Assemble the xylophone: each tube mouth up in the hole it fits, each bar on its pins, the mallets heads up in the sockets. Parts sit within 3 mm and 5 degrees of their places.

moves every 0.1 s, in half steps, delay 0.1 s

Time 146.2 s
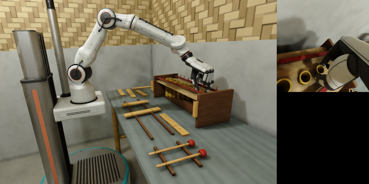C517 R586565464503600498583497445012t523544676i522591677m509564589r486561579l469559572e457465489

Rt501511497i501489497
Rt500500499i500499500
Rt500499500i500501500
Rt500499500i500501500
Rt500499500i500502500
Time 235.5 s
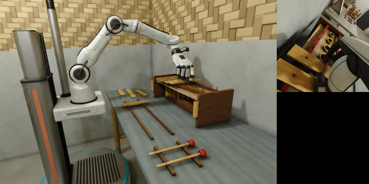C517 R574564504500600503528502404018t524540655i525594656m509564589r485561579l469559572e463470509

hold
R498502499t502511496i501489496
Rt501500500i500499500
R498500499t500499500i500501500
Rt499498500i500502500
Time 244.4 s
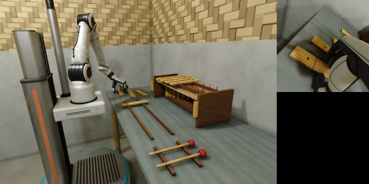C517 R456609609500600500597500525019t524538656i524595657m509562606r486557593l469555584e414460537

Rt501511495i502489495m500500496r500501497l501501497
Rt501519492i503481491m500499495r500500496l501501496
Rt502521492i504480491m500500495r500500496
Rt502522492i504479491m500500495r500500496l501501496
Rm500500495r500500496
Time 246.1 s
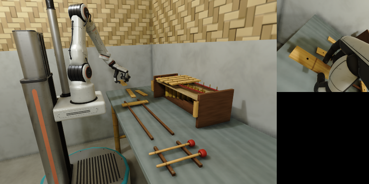C517 R466580600500600500597500525019t524539655i525594656m509564589r486561580l469559573e411450507

R569446432498510499500
R570452430498526499500
R572458431498540499500
R573462429498548499500
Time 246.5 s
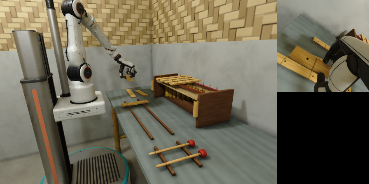C517 R481568585499600500599501513019t524539655i525594656m509564589r486561580l469559573e408449498

R575466428498548499500
R576468427497546497500
R577472425497542497500
R580476424496538498500
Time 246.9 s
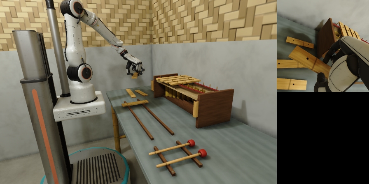C517 R496561570499600501598501479019t524539655i525594656m509564589r486561580l469559572e409449497

R580476424496536498500
R579478426497534497500
R580480422497532497500
R580482422496530498500
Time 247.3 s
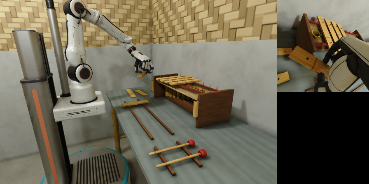C517 R513556553499600501589501455019t524539655i525594656m509564589r486561580l469559572e413449500

R580482424496530498500
R580482424497534497500
R580484422497536497500
R580484424497538497500
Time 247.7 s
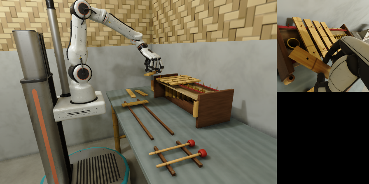C517 R530552537499600501576502435019t524539655i525594656m509564589r486561580l469559572e422450504

R582486423496542498500
R582486423496546498500
R580490424496550498500
R575492428497552497500
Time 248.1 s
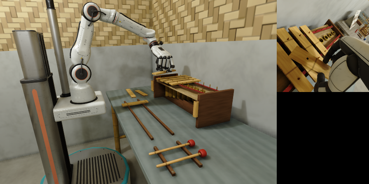C517 R547549520498600501552501415019t524539655i525594656m509564589r486561580l469559572e438455507

R572496431497544497500
R566498435496524498500
R568500431498510499500
R573504429
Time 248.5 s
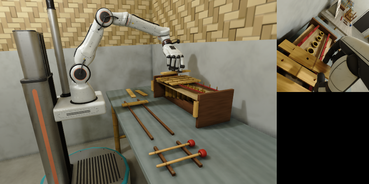C517 R562548506499600500529501404019t524539655i525594656m509564589r486561580l469559572e453463508

R570514430
R561526442
R541530461
R522530479
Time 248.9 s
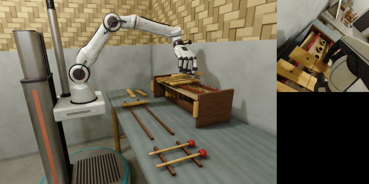C517 R576552492498600501528501404019t524539655i525594656m509564589r486561580l469559572e463470505

R508520492
R501508498
hold
hold
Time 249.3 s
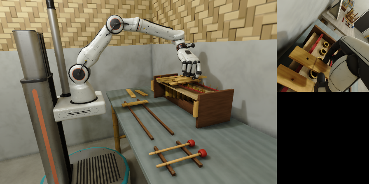C517 R578556491499600500528500404019t524539655i525594656m509564589r486561580l469559572e464471505

hold
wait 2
R496498500t503522491
hold
hold
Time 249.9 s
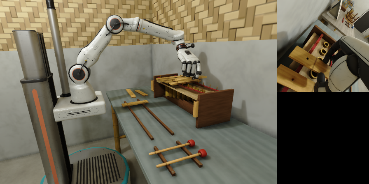C517 R578556491499600500528500404019t524539655i525594656m509564589r486561580l469559572e464470505

hold
R498508499
R499516497501502498500
R499518497
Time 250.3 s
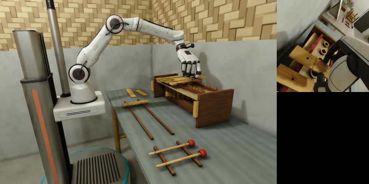C517 R578558491499600500528500404019t525539655i525594656m509564589r486561580l469559572e464471505

R498512499
R498512499
R498514499
R498516499
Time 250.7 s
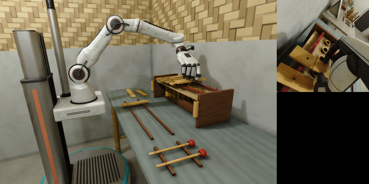C517 R578561491500600500527500404019t525539655i525594656m509564589r486561580l469559572e465471505

R498512499
R498506499
hold
hold
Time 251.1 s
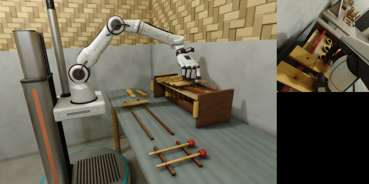C517 R578563490500600500527500404019t525539655i525594656m509564589r486561580l469559572e465472505

Rt501511496i501489496
Rt499500500i500499500
Rt500499500i500501500
Rt500498500i500502500
Rt500497500i500503500
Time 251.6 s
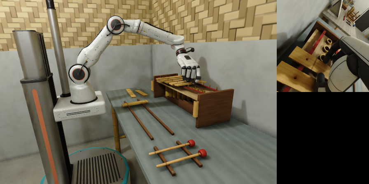C517 R578564490500600500527500404020t525538655i525595656m509564589r486561580l469559572e465472505

Rt500496500i500503500
Rt499494501i499504500m500498506r500499502l501498503
Rt499493501m500499508r500497509l501496505
Rt498494501i499502500m500500508r500499507l501497508
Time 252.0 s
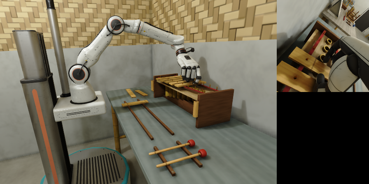C517 R578563490500600500527500404025t524535655i524599656m509562595r486559583l469557575e465472505

R497500501t498495500m500500508r500499504
Rm500499507r500500503l500500505
Rt499496501m500499506r500500503
Rr500500503l501500503
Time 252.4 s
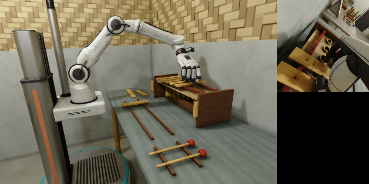C517 R578563490500600501527501404028t523532654i523600656m509562604r486558590l469556583e465472505

Rr500500503l501500502
hold
R497494501t500498501r500499502
R497480501
R497470501t500499501
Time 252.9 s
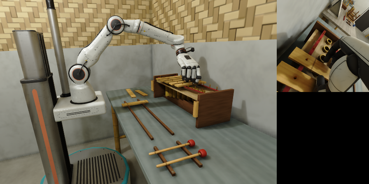C517 R578563491500600501527501404029t523530655i523600656m509562605r486558593l470555585e465471505

R497470503500498500500t501502500
R488474512499496502500i500499500
R475474526498492504500t501507499i501495499m500500498r500500499l500500499
R459474543498484504500t500502500i500498500m499500500r500500501l501500500
